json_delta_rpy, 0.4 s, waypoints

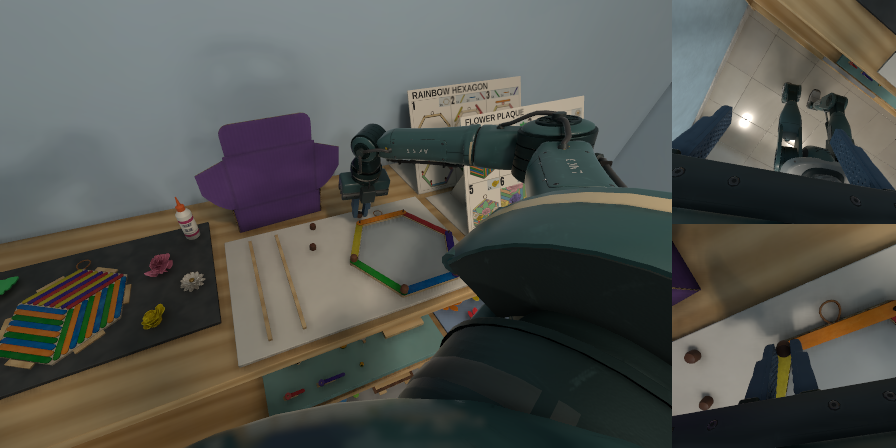R 477 -476 54, 13 -7 -99, -50 -86 0, 16. L 275 220 332, 0 0 -100, 0 -100 0, 110. Base. Head -41 42. Camera 92 -55 525, 56 -49 -67, -66 -75 0

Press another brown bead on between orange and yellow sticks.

{"right": {"position": {"x": -8.2, "y": 5.4, "z": -1.3}, "grip": 0.00}, "base": {"forward": 0.4, "left": 0.3, "turn_left": 0.0}}
